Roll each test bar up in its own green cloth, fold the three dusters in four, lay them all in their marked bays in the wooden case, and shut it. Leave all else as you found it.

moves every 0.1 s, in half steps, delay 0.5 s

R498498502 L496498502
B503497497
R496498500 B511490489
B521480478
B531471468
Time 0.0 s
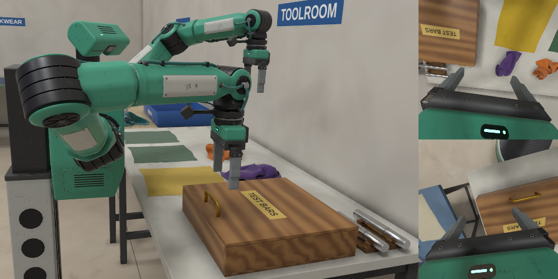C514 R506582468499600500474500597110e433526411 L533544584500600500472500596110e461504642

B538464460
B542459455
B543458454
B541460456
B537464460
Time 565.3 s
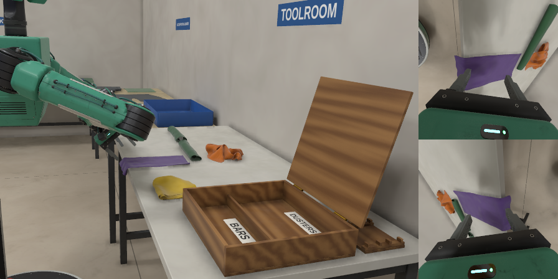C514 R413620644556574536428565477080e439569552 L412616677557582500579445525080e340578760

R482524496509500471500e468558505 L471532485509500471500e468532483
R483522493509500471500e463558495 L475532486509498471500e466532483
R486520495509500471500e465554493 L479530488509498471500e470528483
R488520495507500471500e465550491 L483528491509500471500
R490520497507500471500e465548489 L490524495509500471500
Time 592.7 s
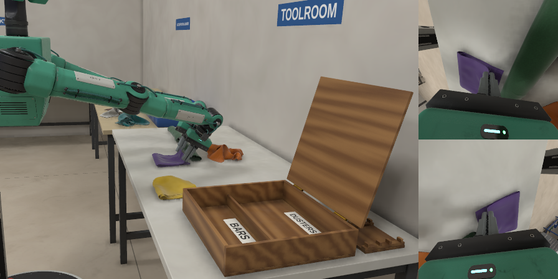C514 R472631663448585501417450474003e425558612 L463631691458586469583550526003e394569719

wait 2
R491498493502500500510e519524466 L498498496500500500510
R491496493502500500517e531534439 L498498498500500500517
R493496491502500498500e525530444 L500498498500500498500
R493496491502500496500 L500496496502500496500
R498492498503500494500 L502492500503500494500
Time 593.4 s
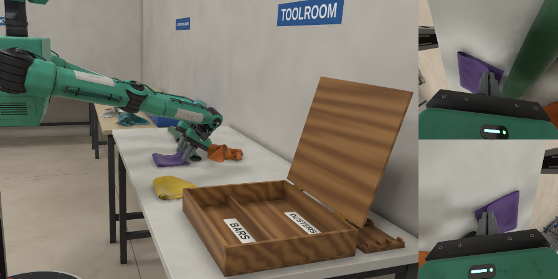C514 R472631664448585501417450474003e424557614 L463631691458586469583550526003e394569719

R502488500503500490500 L504490502503500490500
R504484500505500486500 L508486501505500484500
R508480497506500481500 L508482501506500481500e490490525
R506474497508500479500 L506474499506500479500e487488531
R502468500508500479500 L504468500506500479500e481490532
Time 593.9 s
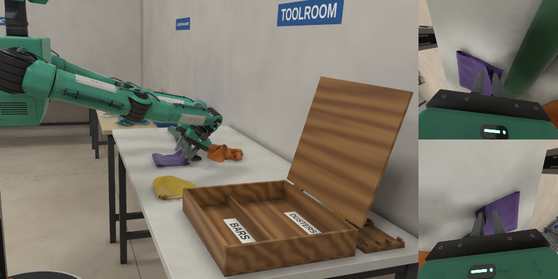C514 R471631663449586502417452474020e430563602 L464631691460586470584548526020e394569720

R502464500506500479500 L502462500506498477500e481490534
R502460500506500479504 L500458498506500477504
R496454498506500479500 L494454499506500479500
R488450495508500481503 L488450495506500481506
R479446492506500481500 L479448494507500483500
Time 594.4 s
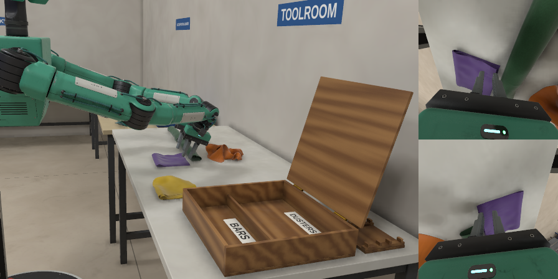C514 R474627664462592506411465472020e435567588 L466627691472592474590535528020e390567727

R473446490505500484504 L473448492505500484503
R473454492505500488500 L473454492503500486500
R478464496503500492500 L477464494503500490500
R488480497502500496500 L488480495
hold
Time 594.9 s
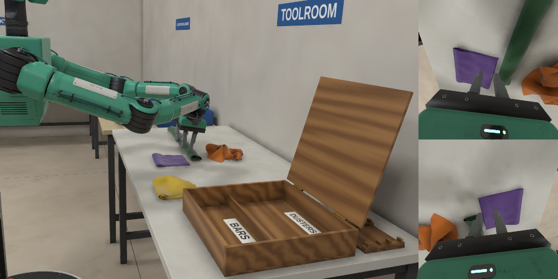C514 R473616664481597512406485470026e439566575 L466616691491598480594514529027e384564738

hold
hold
hold
hold
R500498498
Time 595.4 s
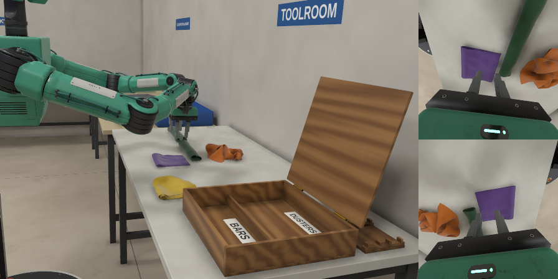C514 R468606662491598516405496470030e440565567 L460606690502599483595503530030e378562745

R502500500
hold
hold
hold
B501500500
B507498500
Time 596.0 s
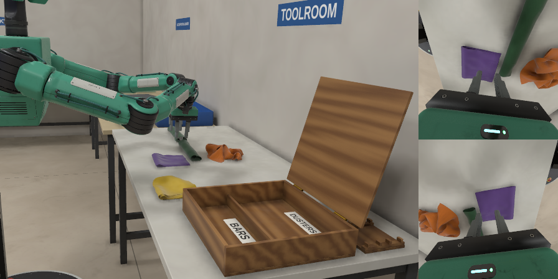C514 R468606662491598515405496470030e440565567 L460606690502599483595503530030e378562745

R500498498 B515496500
B523494500
B531492500
B538490500
B543489500
B546488500
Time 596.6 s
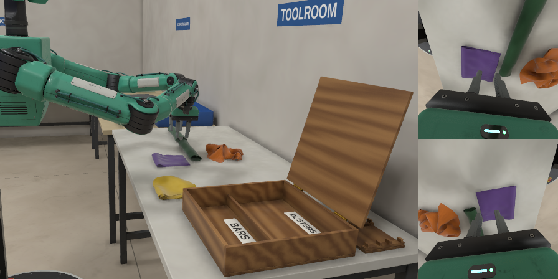C514 R469606662491598515405496470030e441565567 L461606690502599483595503530030e379562745

B550487500
B552486500
B552486499
B550487499
B548488500
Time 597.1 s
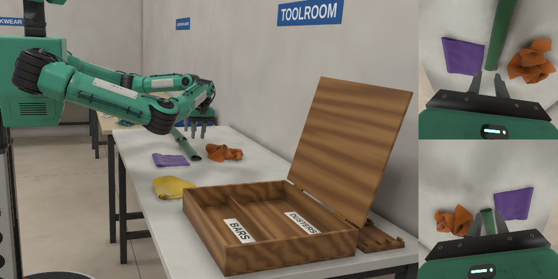C514 R487606663491598515405496470030e459565568 L480607691502599483595503530030e397562745

B544489500
B539490500
B533491500
L496496498 B526493500
B518495500
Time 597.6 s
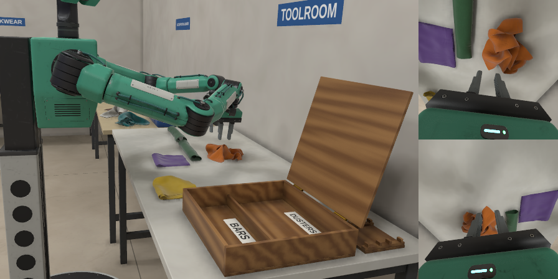C514 R516607663491598516405496470030e487565568 L508607691502599483595503530030e426562746

B509498500
hold
hold
hold
hold
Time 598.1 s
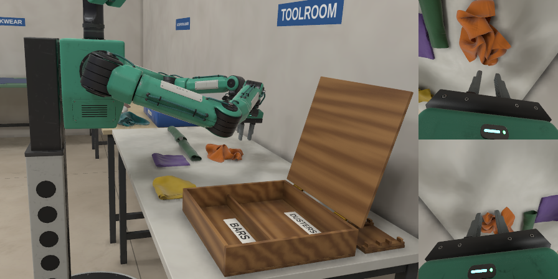C514 R536607664491598516405496470030e508565569 L528607692502599483595503530030e446562746

hold
R494500499498492498500 L487502533510504501505
R486502499498484496500 L474504569522506502510
R482502502495478494500 L468506587524506502500
R482504502495476494500 L467510585520506502500
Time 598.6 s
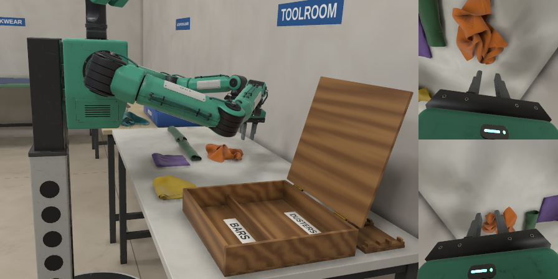C514 R538606664491598516405496470030e510565569 L530606692502599483595503530030e448562747

R482506502495472494500 L470516571512504501500
R480508502495470494503 L475520554
R478506502493468495500 L478522542
R478506500493468493500 L479522536
R480508500493468493500 L482520528
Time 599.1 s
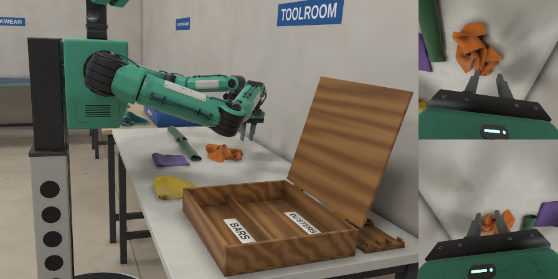C514 R536607664492599513408498461030e510565570 L526607704501600495596501526040e444560751

R480508500493468493500 L486514519
R480508502493468495500 L491506509
R480508504495468494500
R480508504500468496500
R478510504502468498500
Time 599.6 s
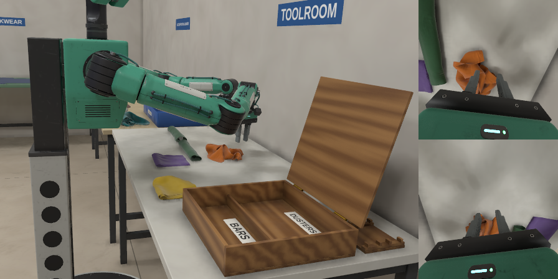C514 R531609665495600506422500437033e510564572 L520613719500600500597500525040e435561758

R478512506502466498500
R477514508504464500500
R477516508504464500500
R477516508504464500500
R477516508504464500500e499502506
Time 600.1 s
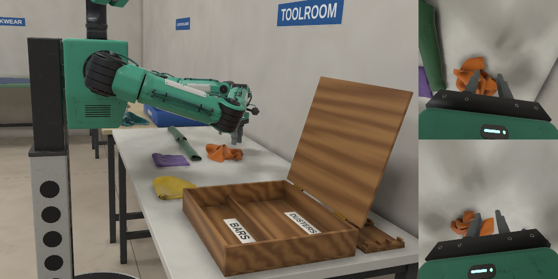C514 R526612667500600501445500417033e510563574 L518616722500600500597500525040e432561759

R477516508504464500497
R477516508502466498500
R479514508502468498500
R481512508502472500500
R484512505502474500500
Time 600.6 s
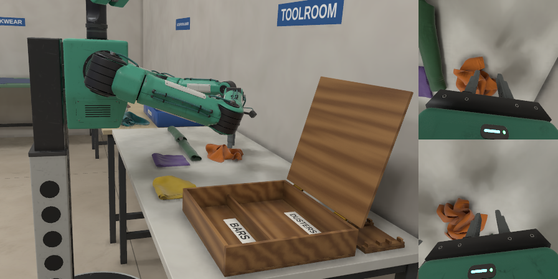C514 R521616669500600503475503403033e509565575 L518616722500600500597500525040e432561759

R486510503502480500500
R488506503502484500500
hold
hold
hold
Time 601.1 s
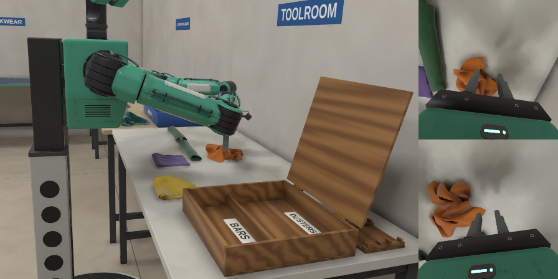C514 R515621672499600505506505400030e509566576 L518616722500600500597500525040e432561759

hold
hold
R500498496
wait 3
R498506502 L498504496496508504500
R497516508498500500500 L495510494491516511497
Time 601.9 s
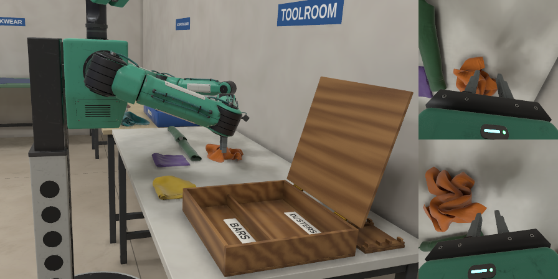C514 R513623673499600506517506402030e508567576 L518616722500600500597500525040e432561759

R495522512 L495514492487522515500
R495524512496500498500 L495516492485524517500
R497524508 L493518491485526517500
R495522507 L491518491486526519500e530502477
R498520502500502500500 L493518491485526517500
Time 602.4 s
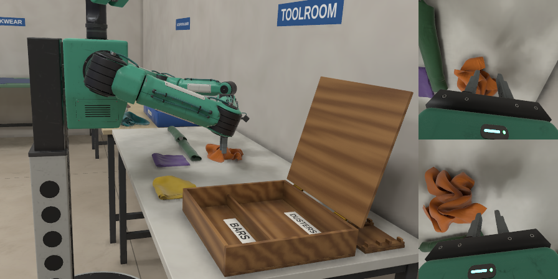C514 R513624673498600506517506402030e508567576 L518616722498600498598503521040e432561759

R498518500 L495518494487522515500
R498516498 L495520494491516511497
R500514498 L496518496495512507500
R500512498 L496518496498506504500
R498510498 L498520498
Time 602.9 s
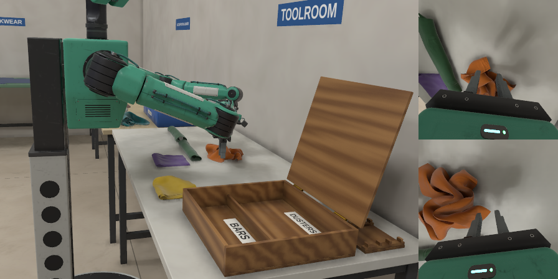C514 R512630677499600504517504402030e506570581 L516622720479597487598521497037e438563755

L498520498500500500500
R498502498 L500520498
L500520498
L498520496
L498516496
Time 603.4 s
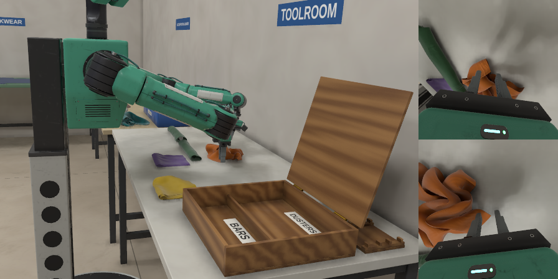C514 R512635677499600503516504401030e505572582 L516627720470594484595528484034e442565751

L498510498
hold
L498500498
L500498498
hold
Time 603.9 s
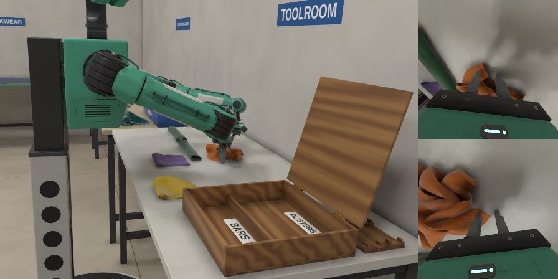C514 R512636677499600503516504401030e505572582 L516633719470594483595528484034e442568749

hold
R498502496
R498504496
R500506498
R500506498
hold
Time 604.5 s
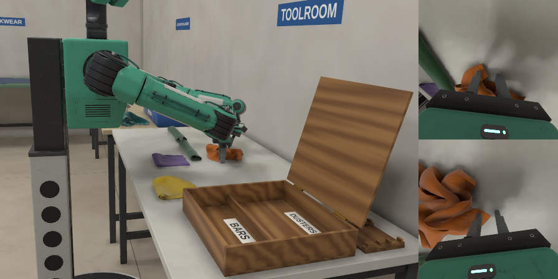C514 R512636677499600504516504401030e505572582 L516635720470594483595528484034e442568749

hold
R498504498500500500496 L496500498501500506496
R498504500500500500493 L494500499503502512492
R498504502 L494498499503502514500
R498504502500500500496 L494496499503502512495
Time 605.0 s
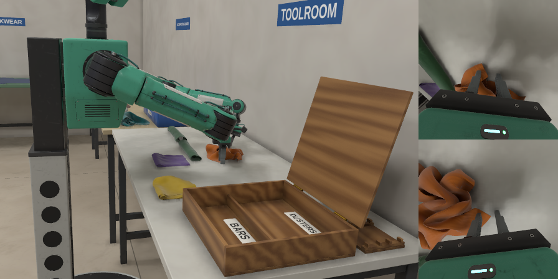C514 R512636677499600504516504401030e504573582 L516634719470594483595528484034e442568749

R498504502 L492496499501500508500
R498504502498500498496 L492496499500500504496
R498504502
R498504502500500500496 L494496499500500500496
R498504502 L494496499
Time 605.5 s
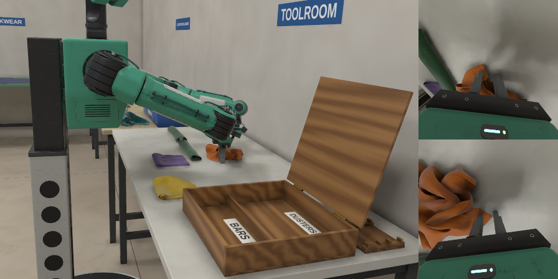C514 R512636677499600504517504401023e504573583 L515635720463592485593534483026e445568747

R498504500500500500497 L492496499500500498497
R498504502 L494496499
R498504502 L494496499500500496497
R496504502 L494494499499500494500
R496504502500500500497 L494494499499498492500
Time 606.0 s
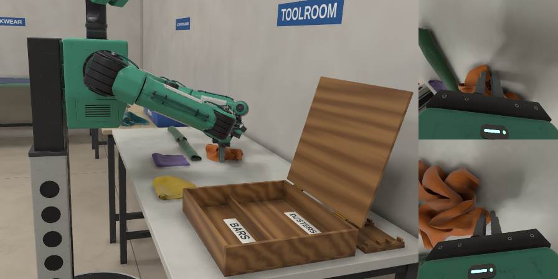C514 R512636679499600504517504401011e504572584 L514634720460590485591538483013e445568746

L494496499499498492500
R498504500 L494496499499498492495
R498504500 L496496498497500492500
R498504500 L498496500497500492500
L498498498500500496500
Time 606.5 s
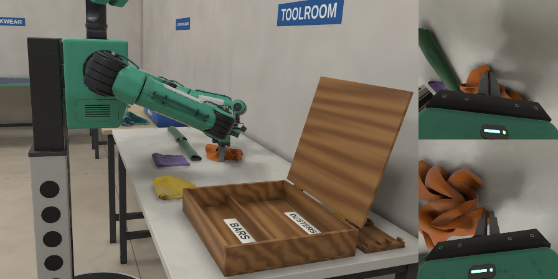C514 R512636680499600504517504401006e504572585 L512634720463592485592535483003e442568749

hold
hold
hold
L504496498500500500510
L508494497500500500520
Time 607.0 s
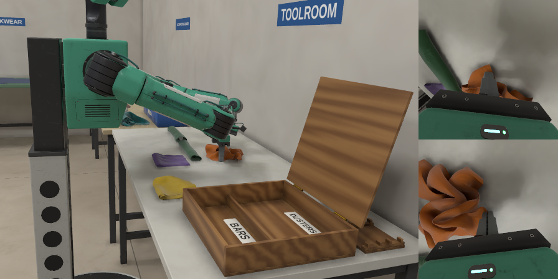C514 R512636681499600504517504401002e503572586 L511633720470594483595528484000e438568752

L512492497
L512494497500500502507
L512496495503500506500
L510498495505502512506
L508496495508504521500
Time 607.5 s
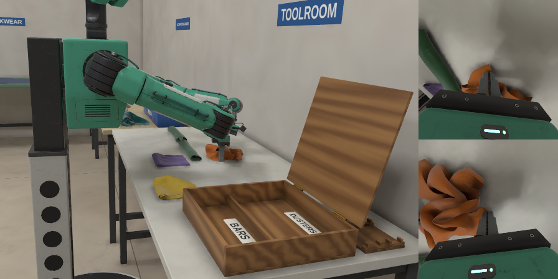C514 R511636681499600504517504401002e503572586 L512633720470594483595527484014e438568752

L504496498508504527507
L504496496508504525500
L502496498508502519500
L500496498505502512500
hold
